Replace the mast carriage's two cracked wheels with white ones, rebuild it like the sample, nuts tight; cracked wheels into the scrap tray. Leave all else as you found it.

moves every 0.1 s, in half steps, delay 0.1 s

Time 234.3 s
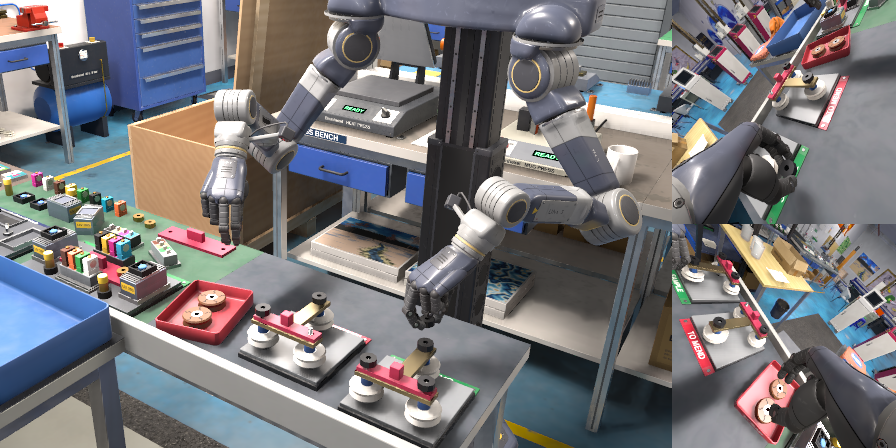C525 R457646547500600500493500400037t514521624i523573625m507573625r490540566l478539560e467636638 L539663506500600500586499551018t515472624i524440626m506438625r490459557l479459552e628636552

L407476476500426500500e403496436
L409476475498426501500e389484433
L409476475497426499500r500499499e379472435
L409478475497426499500e367460442
L407478476498430501500e362450457
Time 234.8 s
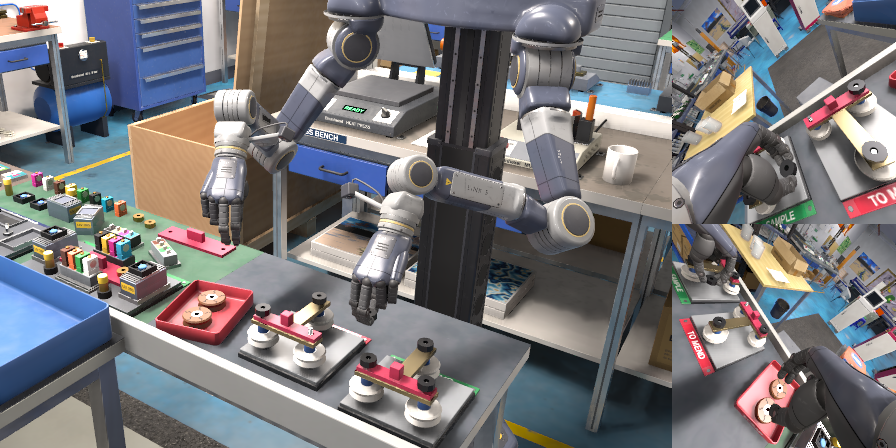C525 R457646547500600500493500400037t514521624i523573625m507573625r490540566l478539560e467636638 L514657499501600501533499594018t515472624i524440626m506438625r490458556l478459551e597630534

L416482479498440501500e374448476
L428488484498452501500e392452490
L446500489498466501500
L465510494498480501500
L483510496498490501500
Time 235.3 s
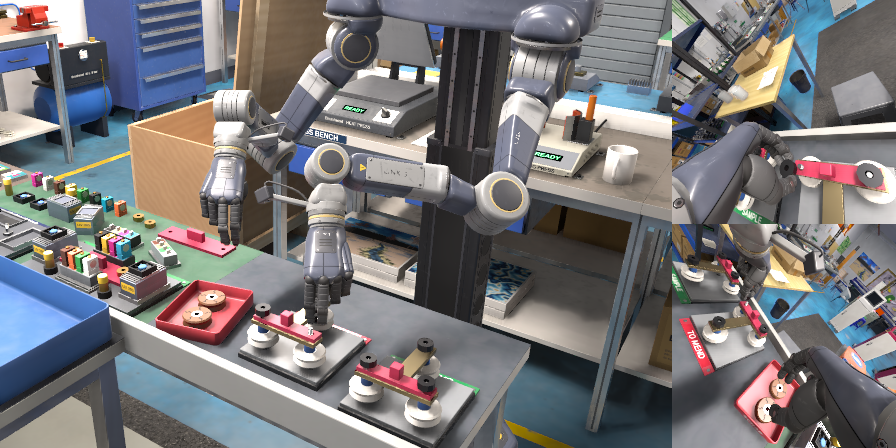C525 R457646547500600500493500400037t514521624i523573625m507573625r490540566l478539560e467636638 L496656495500600500493500600018t515472624i524440626m506438625r490458556l478459551e571620532

hold
L503500501
hold
hold
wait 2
R504500500 L504500500
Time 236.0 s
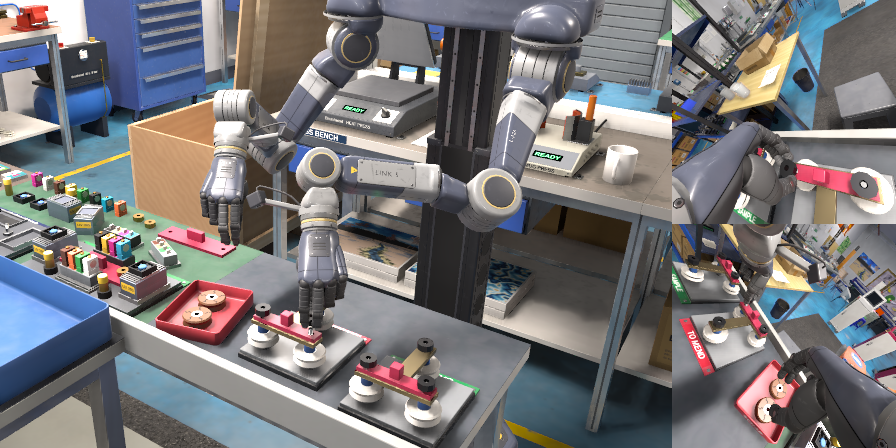C525 R457646547500600500493500400037t514521624i523573625m507573625r490540566l478539560e467636638 L495657494500600500491500600018t515472624i524440626m506438625r490458556l478459551e570619532

hold
hold
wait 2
L502502499
L501506497
L502508499
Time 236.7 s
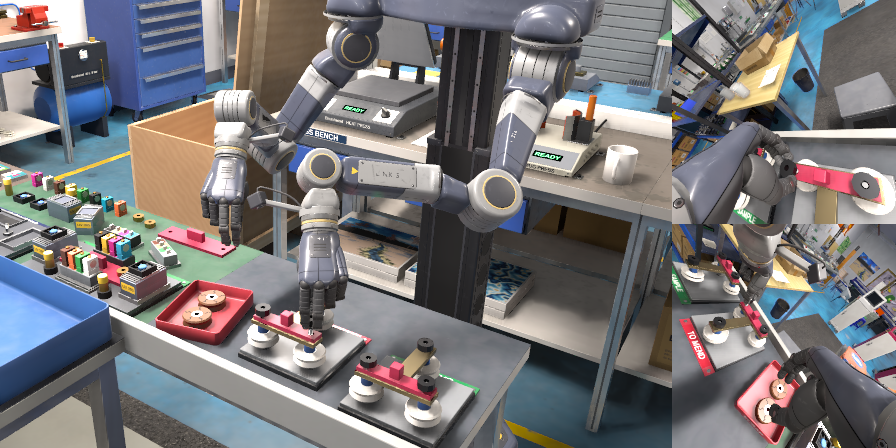C525 R457646547500600500493500400037t514521624i523573625m507573625r490540566l478539560e467636638 L495658494500600500492500600018t515472624i524440626m506438625r490458556l478459551e570619532

L503508501t503486496i498510496m500505498r500499499
L503508501
L503506501
hold
hold
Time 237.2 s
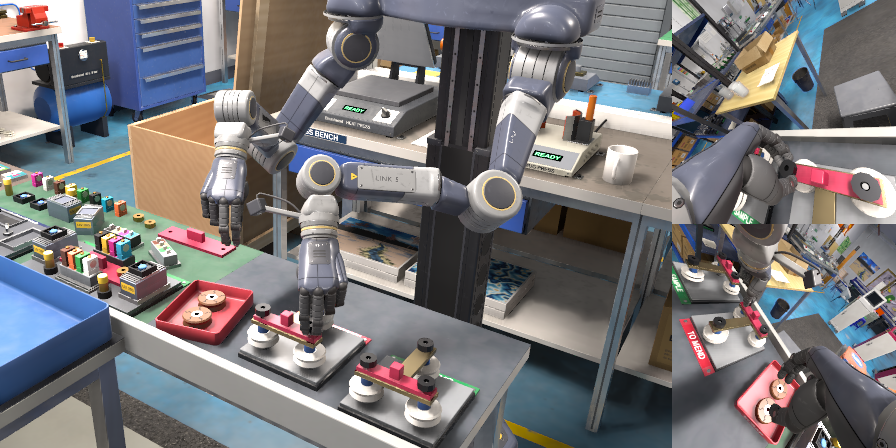C525 R457646547500600500493500400037t514521624i523573625m507573625r490540566l478539560e467636638 L495660494500600500491500600018t515473624i523440625m506439625r490457556l478459551e571620533

hold
hold
hold
L502498503500544500500
L503500505502588499500e579522483
L506500506503604501500
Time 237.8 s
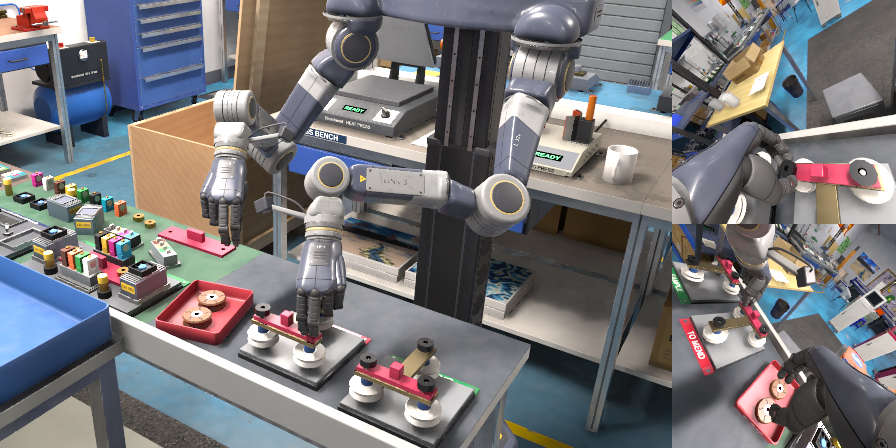C525 R457646547500600500493500400037t514521624i523573625m507573625r490540566l478539560e467636638 L495660494501600500524500597018t516472624i523440625m506439625r490457556l478459551e579623531

L505500504501598502500
L503498505499562503500t500487497
hold
hold
hold
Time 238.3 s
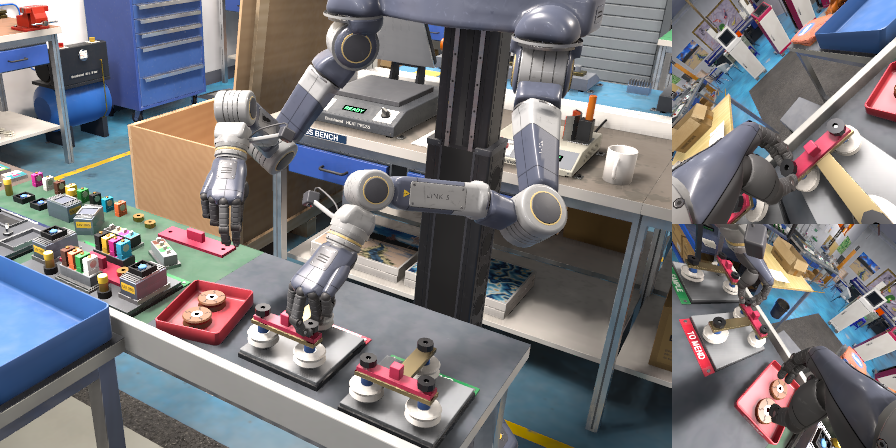C525 R457646547500600500493500400037t514521624i523573625m507573625r490540566l478539560e467636638 L495660494499600499566501575018t516472624i524439625m506438625r490457556l478459551e589625530

Lt500490498i499509498m500504499
Lt500497499i500503499m500501499
Lt500501500i500499500m500499500
Lt500502500i499498500m500498500
Lt500503500i499497500m500497500
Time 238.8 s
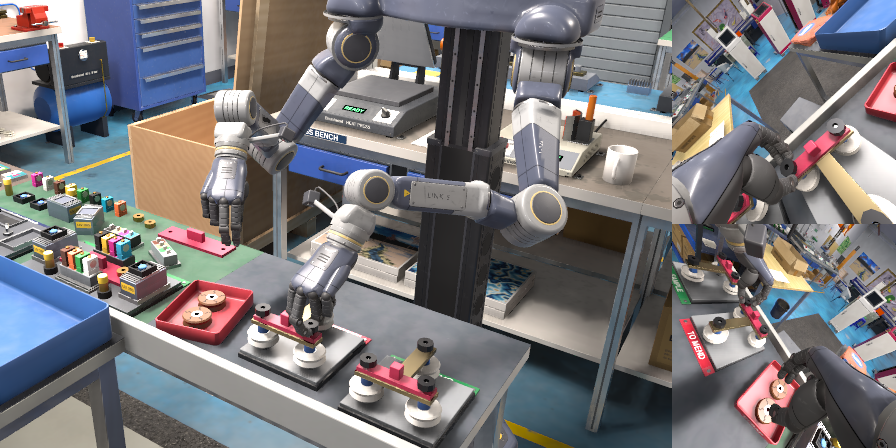C525 R458646547500600500493500400037t514521624i523573625m507573625r490540566l478539560e467636638 L495660494499600500565501576022t516473624i524436626m506436626r490457556l478459551e589625530

Lt500505500i500497500m500496500
L503500501t500504500i500493499m500493499r500502504l500500503
Lm500495500l500501503
Li500496500r500502507l501502506
Lt499500500i500499500l500501504
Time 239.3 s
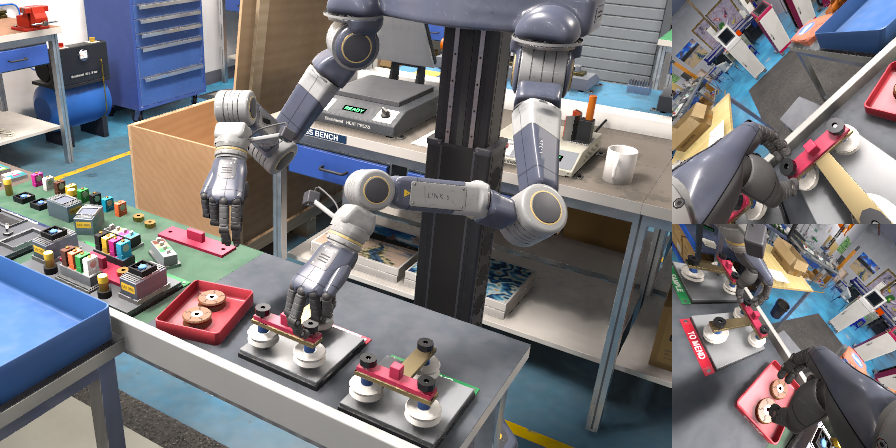C525 R458646547500600500493500400037t514521624i523573625m507573625r490540566l478539560e467636638 L495660494499600500565500576033t516477624i523429625m506429625r490459560l478460554e589625530

L498500501r500500504l500500503
L482504502r500500502l500500502e481486493
L468506499r500500502
L497504481r500500502
L535500469500500500500t501498500l501500501
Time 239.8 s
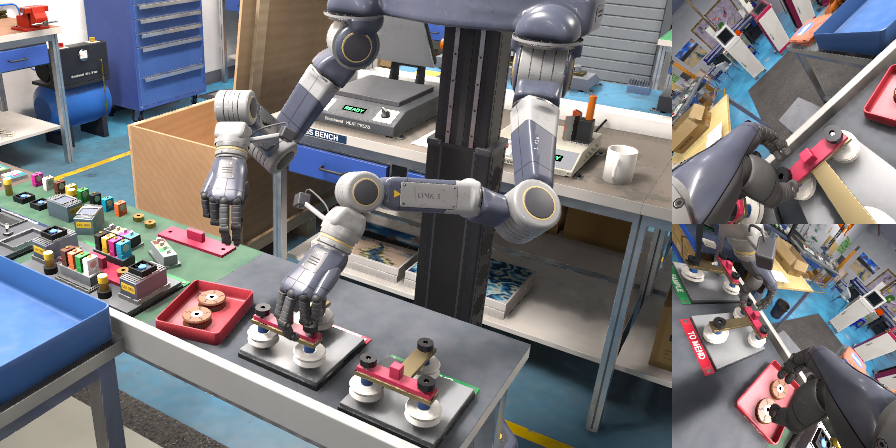C525 R457646547500600500493500400037t514521624i523573625m507573625r490540566l478539560e467636638 L492661493500600500565500576036t517481625i523429625m506429625r490459565l478460558e586623529

L553500486
L546502516t496493499
L502500544t499498500l500501501
L459498547
L448498519e455478488
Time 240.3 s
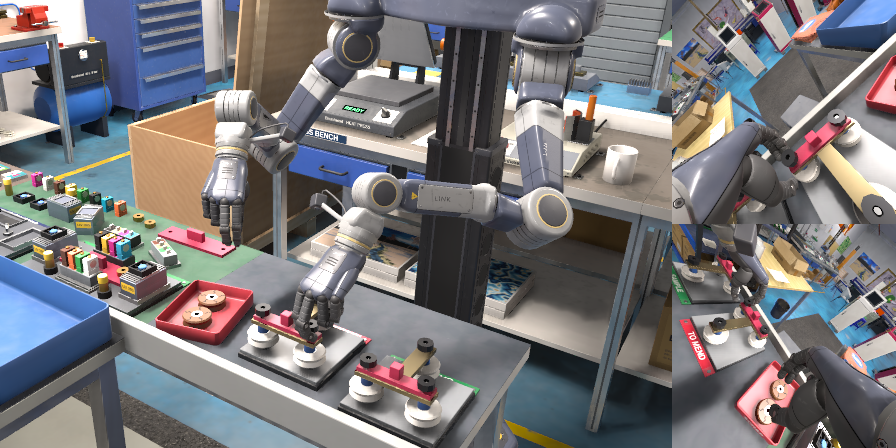C525 R458646546500600500493500400037t514521624i523573625m507573625r490540566l478539560e467636638 L494661497500600500565500576034t515477624i523428625m506427626r490459566l479461560e589626531

L461496480i500502500
R501498502 L495494470
L526498481
L533498477
L524500466t496499499
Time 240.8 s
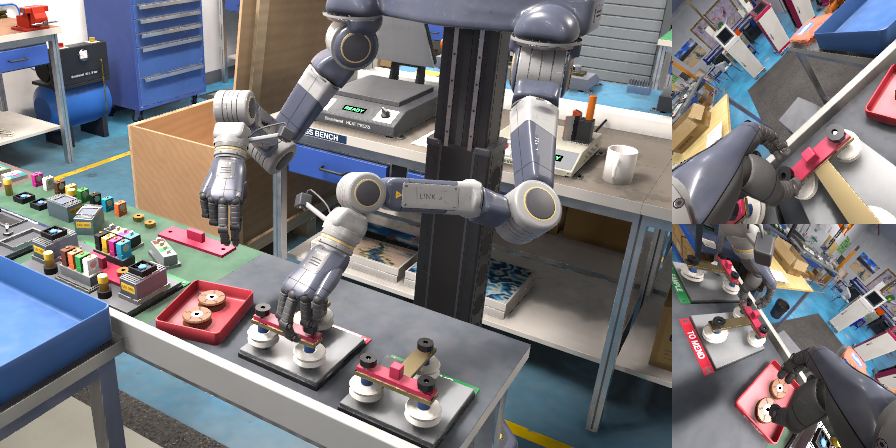C525 R458646547500600500493500400037t514521624i523573625m507573625r490540566l478539560e467636638 L495661491500600500565500576037t518482625i523430625m506429626r490459566l479461560e588623529

L502500461t495496499
L483498466t496493499
L469498484t498491499
L463498505t501492499
L471498525t504494499
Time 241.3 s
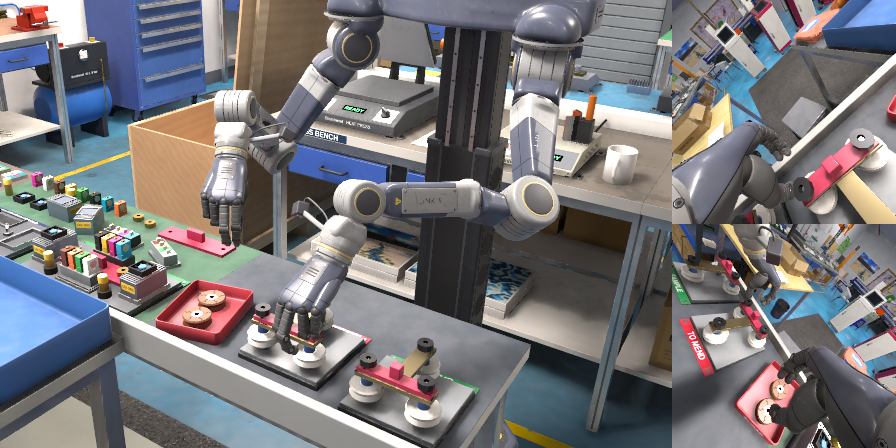C525 R458646546500600500493500400037t514521624i523573625m507573625r490540566l478539560e467636637 L489661486500600500565500576029t509473623i523430625m506429626r490459566l479461560e583620527

L484498538t507497500
L503500543t507503501
L522502538t506507502e519512504
L536502520t503510502
L542502499t500511502
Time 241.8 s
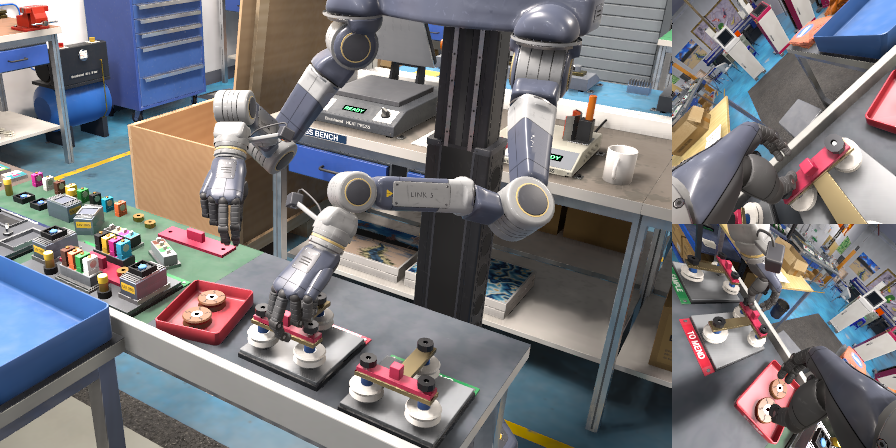C525 R457646547500600500493500400037t514521624i523573625m507573625r490540566l478539560e467636638 L490661493500600500566500576026t520471623i523430625m506429626r490459566l479461560e585622529

L537502479t497510502
L525502465t494508501
L503502460t492502500
L486500466t493496499
L472498485t495492499
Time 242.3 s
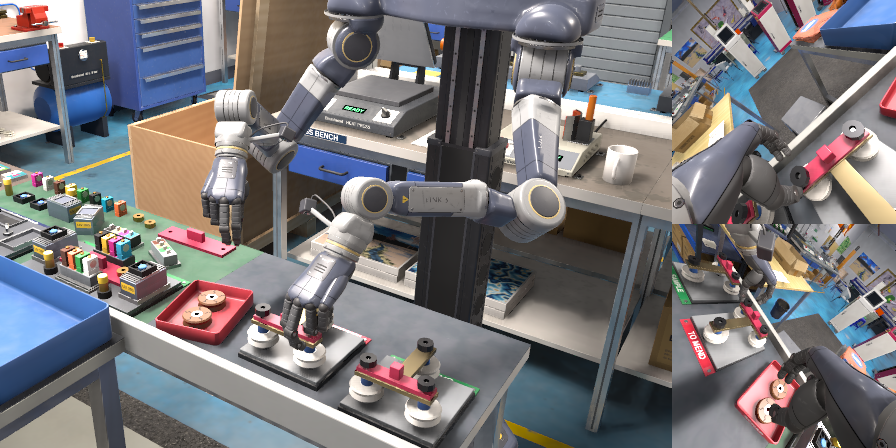C525 R458646547500600500493500400037t514521624i523573625m507573625r490540566l478539560e467635638 L494661486500600501565500576042t513487625i523430625m506429626r490459566l479461560e586621528

L464498503t499490499
L470498524t503490500
L480498539t508492500
L499500548t511497501
L522504543t510505502
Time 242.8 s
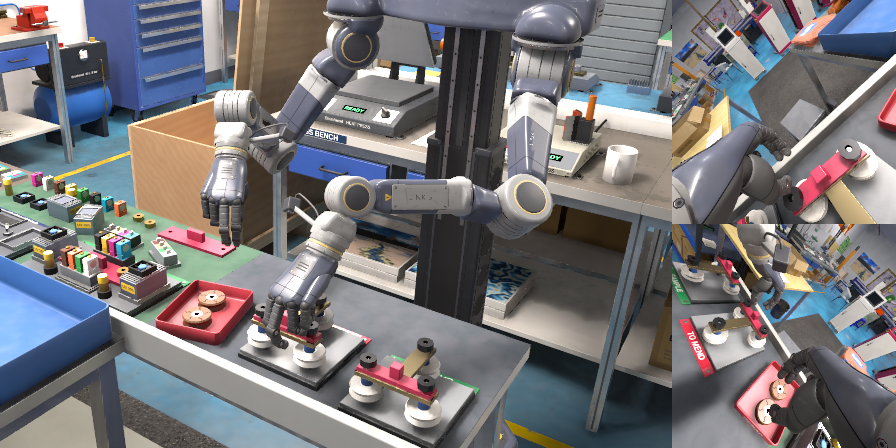C525 R457646546500600500493500400037t514521624i523573625m507573625r490540566l478539560e467636638 L487660491499600500566500575022t513466622i523430625m506429626r490459566l479461560e582620528

L546506509t506510502e536514501
L559504477t501511502
R503498498501498502500 L560504486t496510501
L552504512t489506501
R503500498500500500500 L504502540t492501500
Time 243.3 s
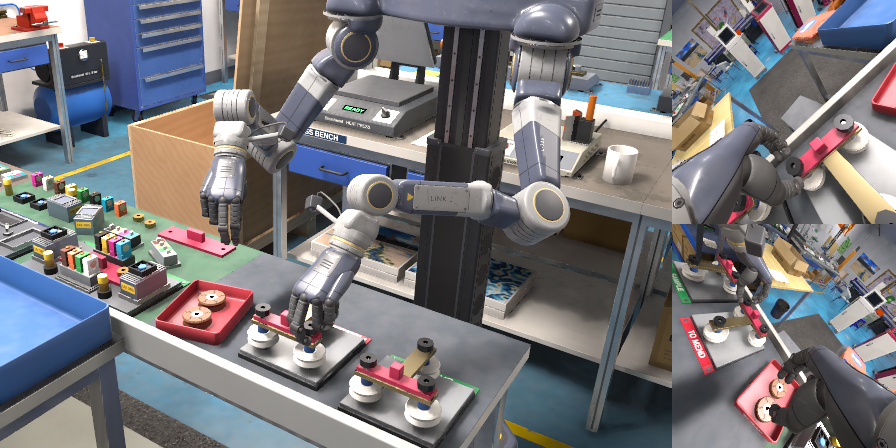C525 R458646546500600500494500400037t514521624i523573625m507573625r490540566l478539560e467635637 L500661493499600500565500576037t518480625i524428626m506429626r490459566l479461560e592625530

L462498548t496498500
L448498523
R499498506 L463498483m501502499
L504498457e497482483
L538500455
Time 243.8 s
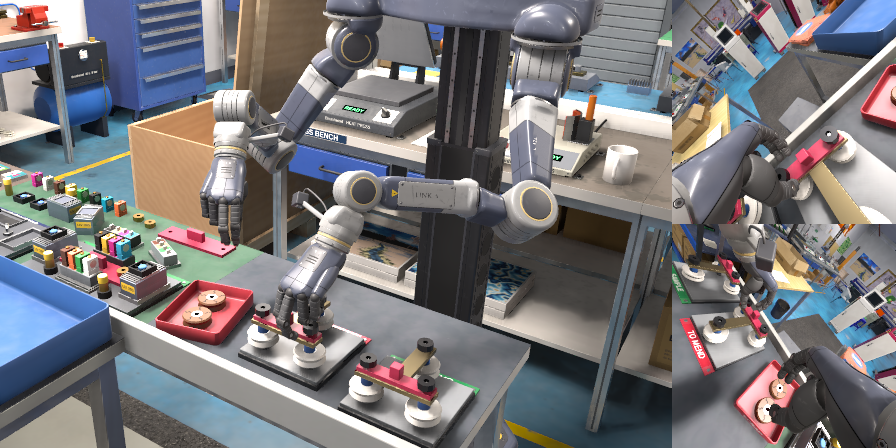C525 R457646547500600500494500400037t514521624i523573625m507573625r490540566l478539560e467636638 L493661492500600501565500576037t520481625i523429625m506429625r490459566l479461560e586623529

L536498468t497498499
L518500484t494493499
L503500498t497494499
Lt499497500
Lt501500500
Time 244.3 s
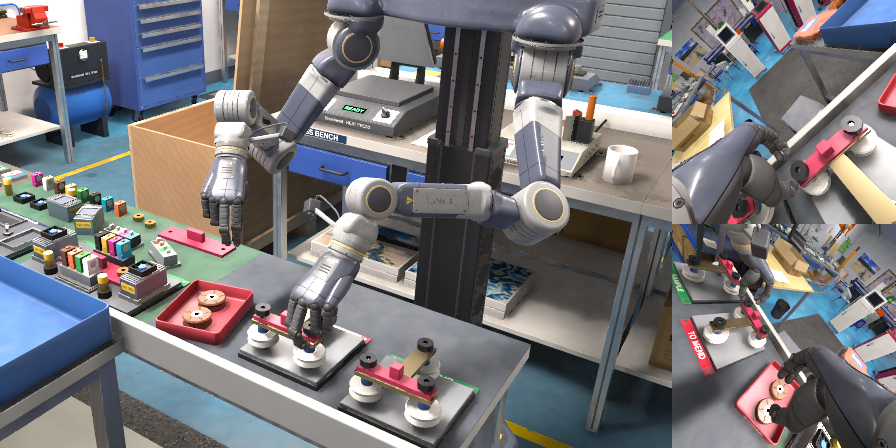C525 R457646546500600500494500400037t514521624i523573625m507573625r490540566l478539560e467636638 L496661489500600500565500576031t514476624i523429625m507429625r490459566l479461560e589623528

hold
hold
L502498503
Lt501501500
hold
hold
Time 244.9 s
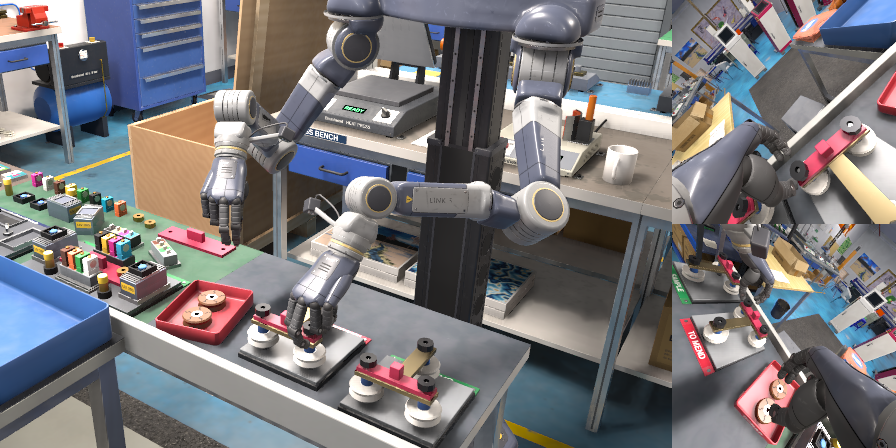C525 R457646547500600500494500400037t514521624i523573625m507573625r490540566l478539560e467636638 L496661489500600500565500576032t514477624i523429625m507429625r490459566l479461560e589623528

L519498519
L530498536t502501500
L501498547t501500500
L462498548t500499500
L449500520t499499500
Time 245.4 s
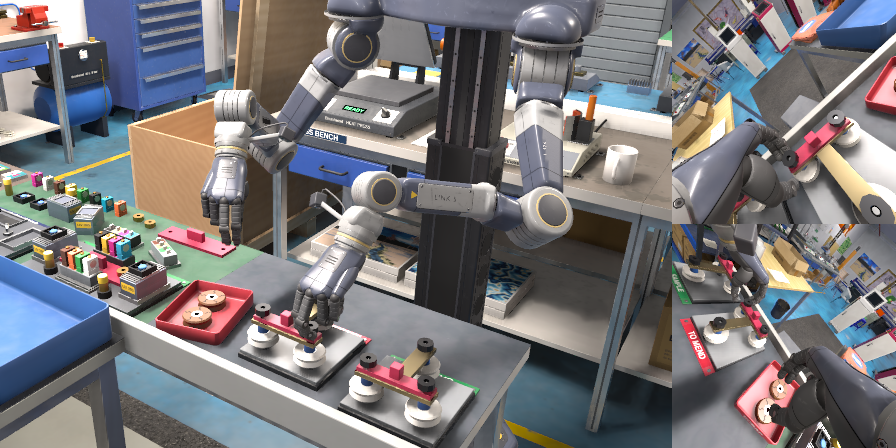C525 R458646546500600500494500400037t514521624i523573625m507573625r490540566l478539560e467636638 L494661498500600500565500576035t516477624i523429626m506426626r490459566l479461560e589626531

L463500483
L504498457m500502500e498480485
L538498459e527494490
L554498485e540512501
L546500516t495495499
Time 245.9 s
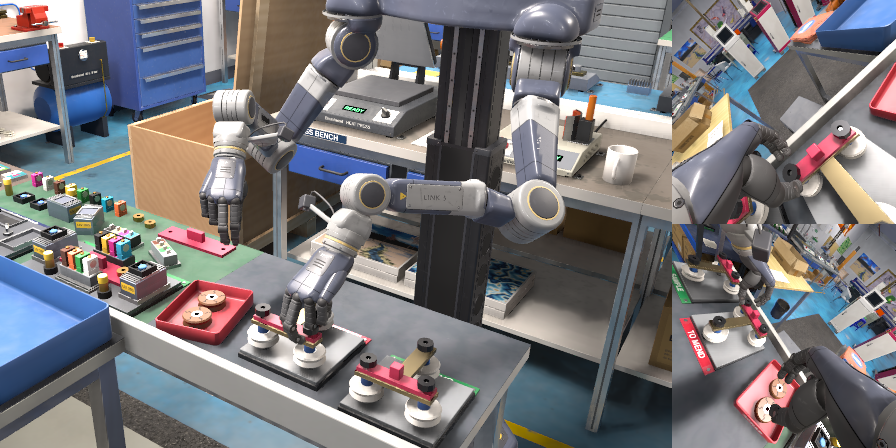C525 R457646547500600500494500400037t514521624i523573625m507573625r490540566l478539560e467636638 L499661492500600500565500576033t515478625i523429625m506430625r490459566l479461560e591624529

L501500542
L459500547
L447500521
L463500486t500501500
L504496457
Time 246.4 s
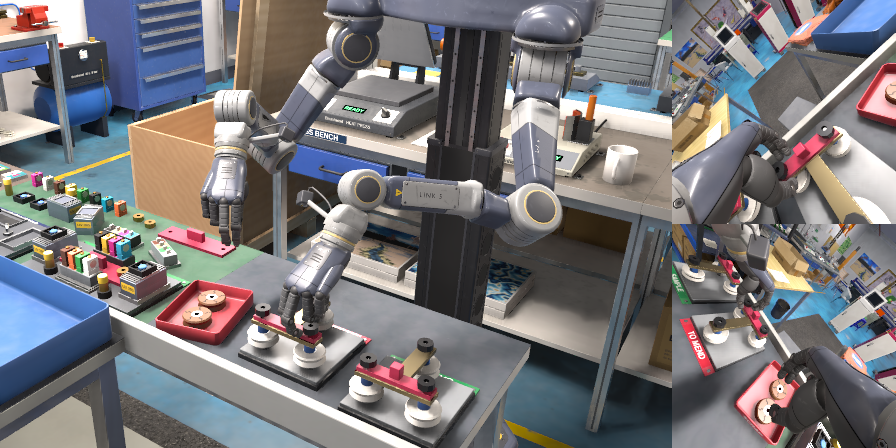C525 R457646547500600500494500400037t514521624i523573625m507573625r490540566l478539560e467636638 L491661495500600500565500576032t515476624i523429625m506429625r490459566l479461560e585623529

L540498458
L554498485e542510502
L546498516t495494500e538516507
L500500545t499498500e501510509
L458500550e464496503
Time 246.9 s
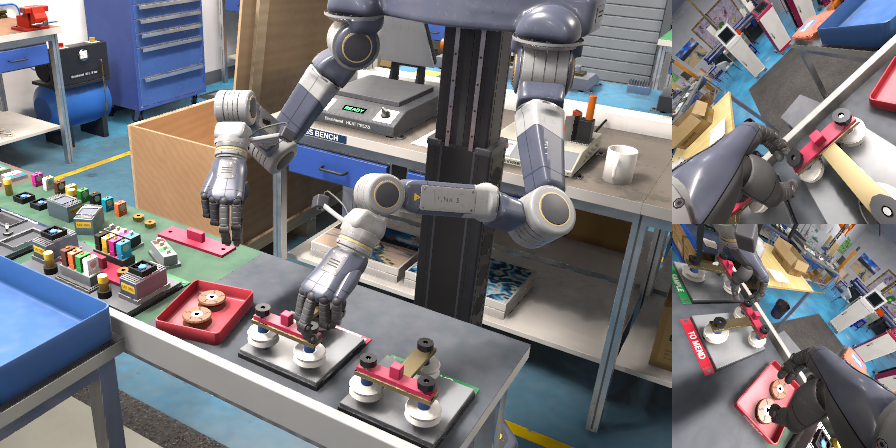C525 R458646546500600500494500400037t514521624i523573625m507573625r490540566l478539560e467636638 L499661494499600500565500576034t514477624i523426626m506430625r490459566l479461560e592626530

L447500521
L463500483
L504496457
R504498500 L541498460
L554498485
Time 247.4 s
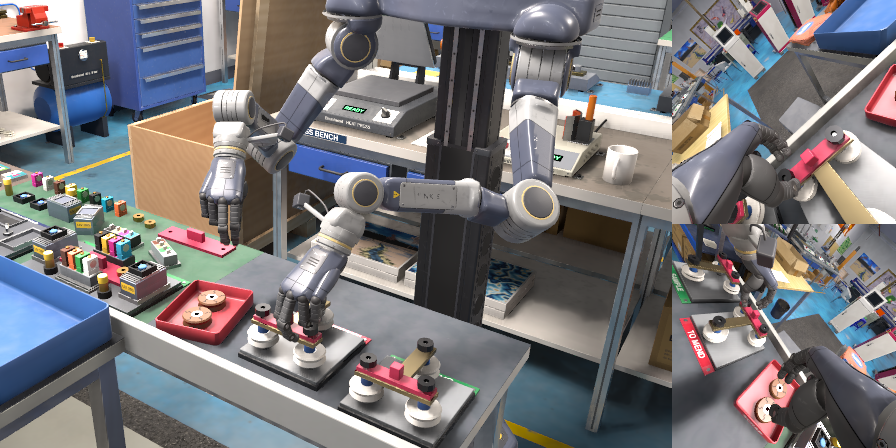C525 R457646547500600500494500400037t514521624i523573625m507573625r490540566l478539560e467635638 L494661492500600500565500576037t519481625i523429625m506430625r490459566l479461560e588623529

L546498516t495495499
L500502545
L457500548t500499500e466492498
L447500521
L461498487
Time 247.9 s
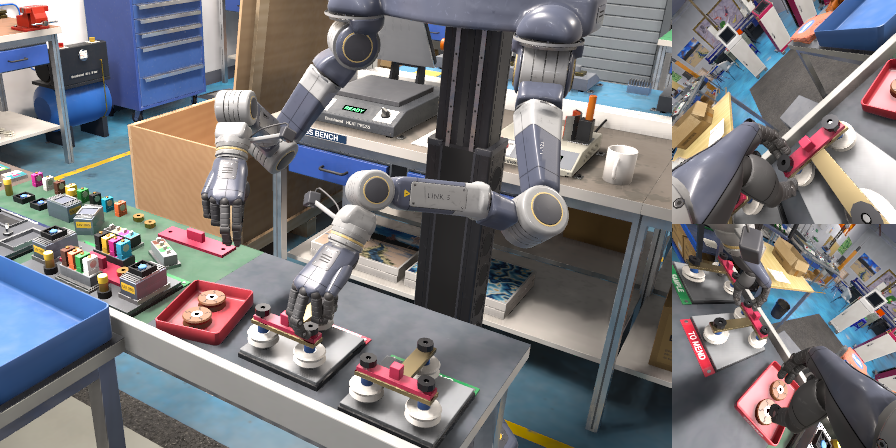C525 R457646546500600500494500400037t514521624i523573625m507573625r490540566l478539560e467635637 L492661496500600500565500576032t515477624i523429626m506429625r490459566l479461560e587624530

L503496460
L540498458
L556500484t497499500
L551500513
L503500543t494498499
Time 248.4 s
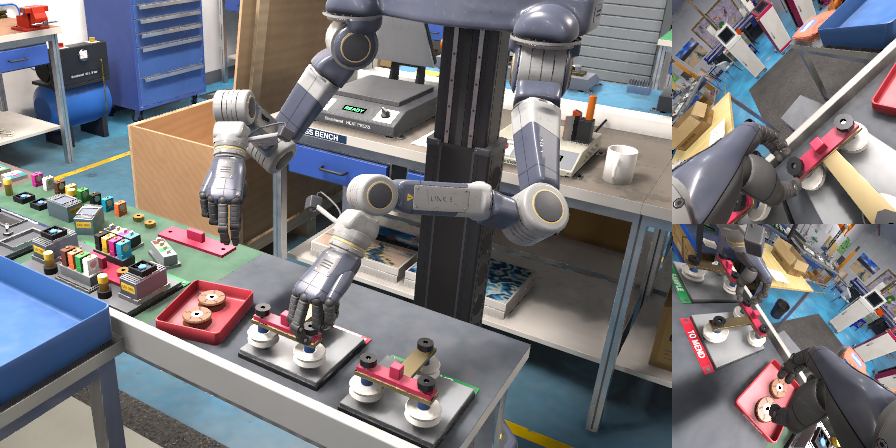C525 R458646546500600500494500400037t514521624i523573625m507573625r490540566l478539560e467635638 L500661493499600500565500576034t515477625i524427626m506430625r490459566l479461560e592626531

L459498547t499500500e466492498
L447500521
L458498489i500504499m501500500
L500496462i500501500
L538498459
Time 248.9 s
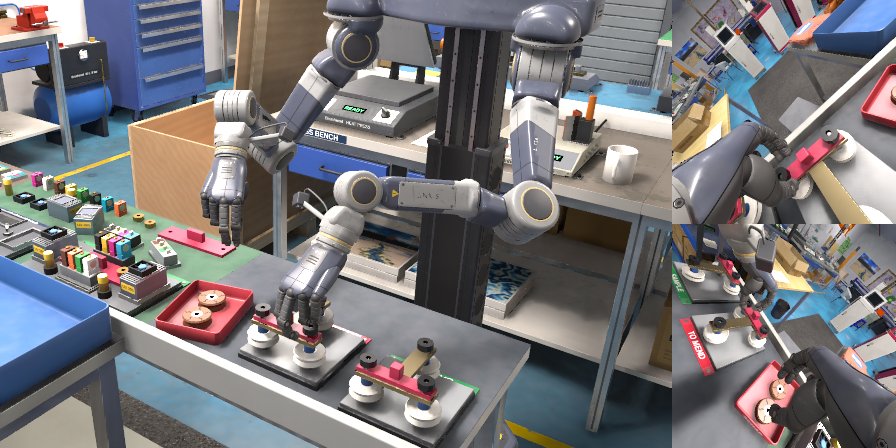C525 R457646547500600500494500400037t514521624i523573625m507573625r490540566l478539560e467636638 L492661493500600501566500576034t520479625i523430625m506429625r490459566l479461560e586623529

L554500485
L551500513t491498499
L507500541t494498499e504508507
L463500547t499499500
L469500522
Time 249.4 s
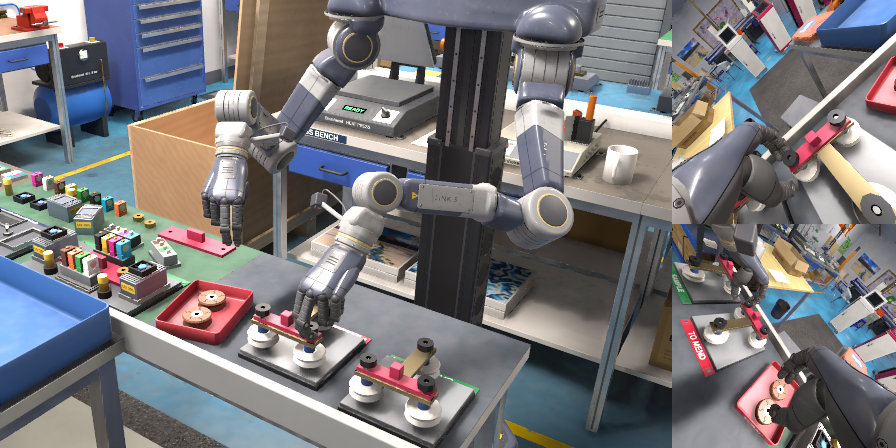C525 R458646546500600500494500400037t514521624i523573625m507573625r490540566l478539560e467635637 L496661496500600500564500577033t515477624i524428626m505429625r490459566l479461560e590626531

L492498491i500505499
L500498488i500501499
hold
Li500499500
hold
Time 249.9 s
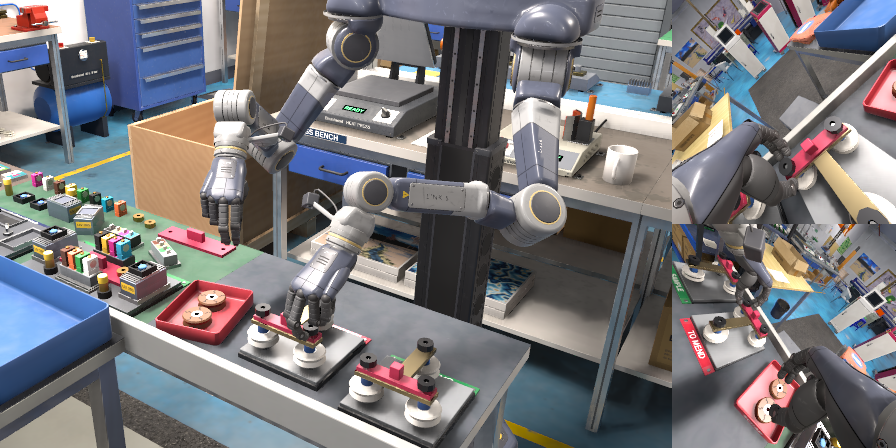C525 R457646547500600500494500400037t514521624i523573625m507573625r490540566l478539560e467636638 L495661495500600500565500576032t515477625i524429625m506429625r490459566l479461560e589625530

hold
hold
L500498500
hold
hold
L503500501
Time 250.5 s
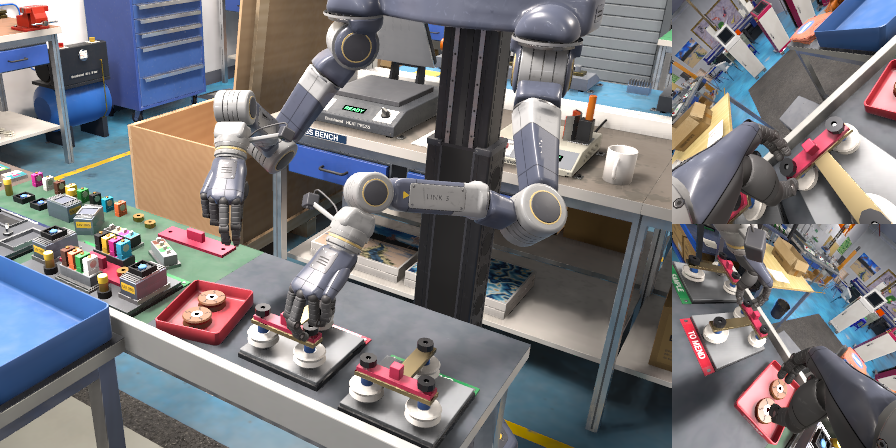C525 R457646547500600500494500400037t514521624i523573625m507573625r490540566l478539560e467635638 L495661494500600500565500576032t515477625i523429625m506429625r490459566l479461560e589625530

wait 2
Lt500494500i500504500m500505500
hold
Lt500494500i500504500m500505500
Lt500495500i500504500m500505500
Lt500500499i500504500m500505500
Li500504500m500505500
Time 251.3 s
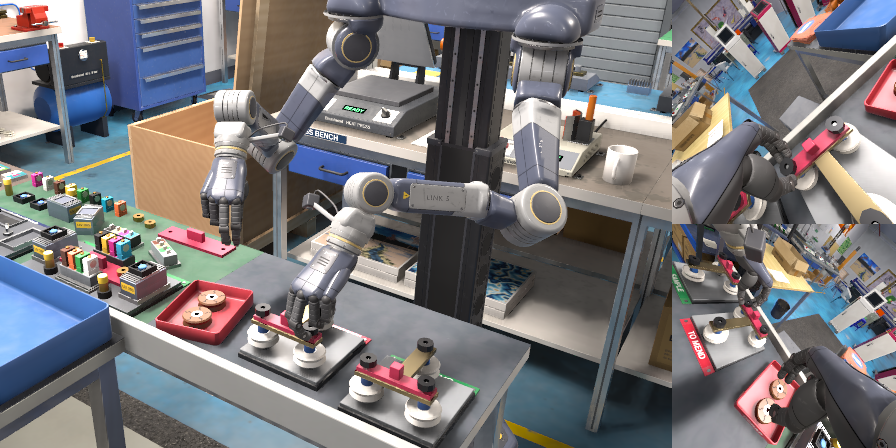C525 R457646547500600500494500400037t514521624i523573625m507573625r490540566l478539560e467635638 L496661494500600500565500576021t515471625i524434625m506435626r490459566l479461560e589625530

Lt501492498i500502500m500503499
Lt502480495i499506498m500506497r500500498l501499498
Lt503471490i498510496m499511494r500500497
Lt503471489i498512496m499512494l501500497
L500498500500514500500t503472489i498514496m499513494r500500497l501500497
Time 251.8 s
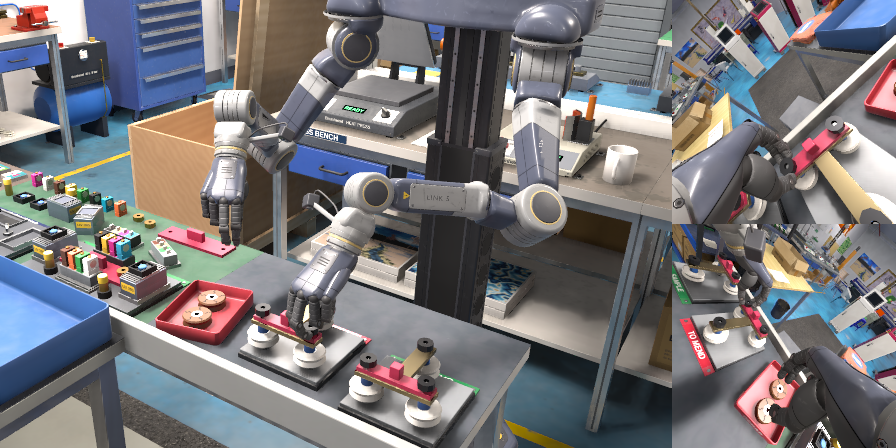C525 R458646547500600500494500400037t514521624i523573625m507573625r490540566l478539560e467636638 L496661494500600500565500576017t515468624i524435625m506437625r490459564l479461558e589625530

L502498499500538500500r500500497
L502498499500556500500l500500498
L500498500500562500500t501472489i498513495r500500497l500500498
L499498503498562501500e511478479
L499498503498562501500t495472489i498514495m501510496r500499497l500499498
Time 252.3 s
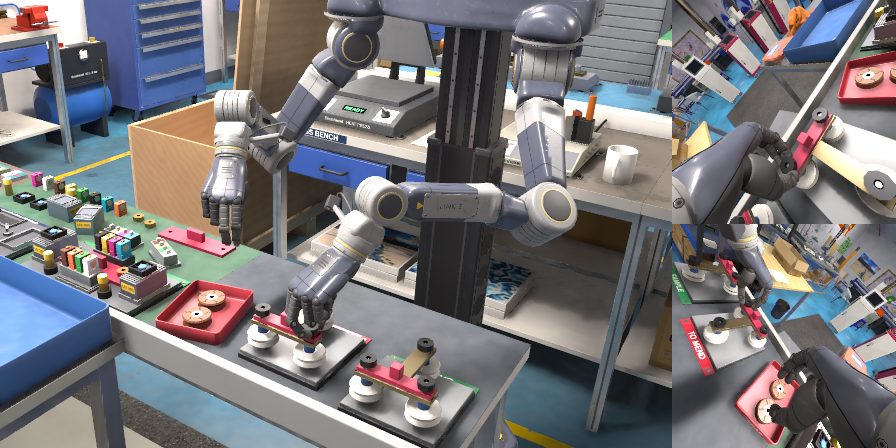C525 R458646546500600500494500400037t514521624i523573625m507573625r490540566l478539560e467636637 L496661494501600500591499542016t521468624i523435625m505439624r490459560l479461554e593622527

L500498504501548502500
L499498506501524502500t491473489i499515495r500499498l500499498
Lt489473489r499499498
hold
Lt487473488r499499499l500499499
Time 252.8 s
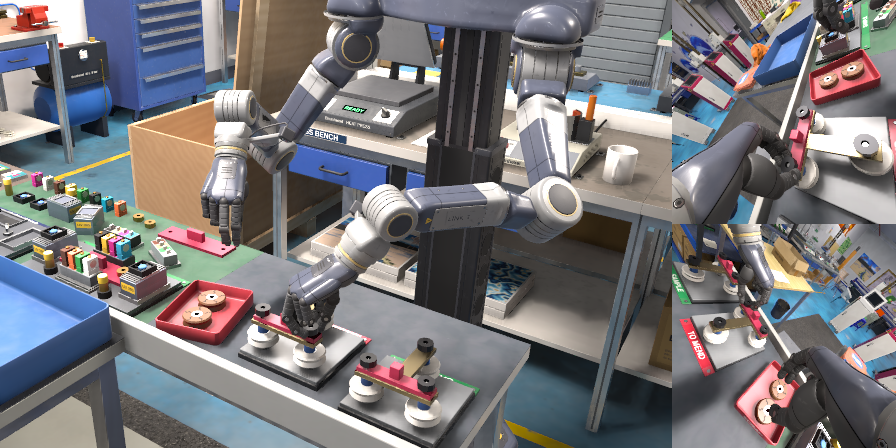C525 R458646546500600500494500400037t514521624i523573625m507573625r490540566l478539560e467636638 L496661493500600500599500517015t524468624i523435625m506440625r490458556l478459551e593620525

L501498502500500500500
Lt485473488r500499499
hold
hold
L501498502500500500500t484473488m500509495
hold
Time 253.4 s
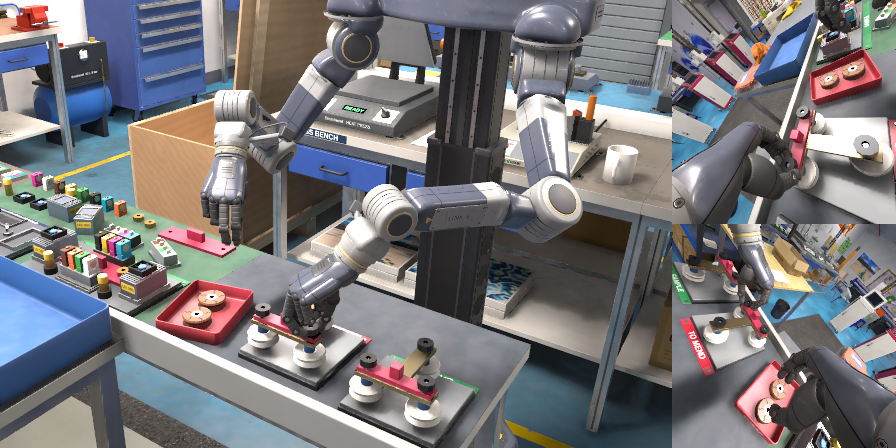C525 R458646547500600500494500400037t514521624i523573625m507573625r490540566l478539560e467636638 L496661493500600500598500518015t523468624i523435625m506439625r490457556l478459551e593620525

hold
hold
L499498503500526500500t492480493i499510497m500507497
L499498506498546501500t497494498i500503499m500502499
L498498508500552500500t504501500i500499500m500499500
L499498510500548500500t503503500i500499500m500496500
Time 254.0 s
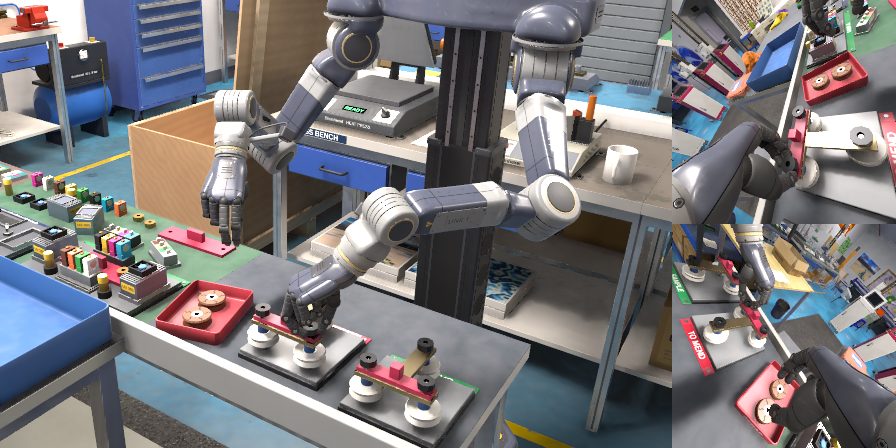C525 R458646546500600500494500400037t514521624i523573625m507573625r490540566l478539560e467636637 L496662493500600500600500498016t520468624i523433625m506440624r490457556l478459551e590617524

L499498510500530500500t501504500i500498500m500495501
Lt500505500i500496500m500494501r500500501
Lt497507500i500495500m501491501r500501502l501502503
Lt495505500i500498500r500502506l501502505
Lt495503500m501496500r500501504l500501504
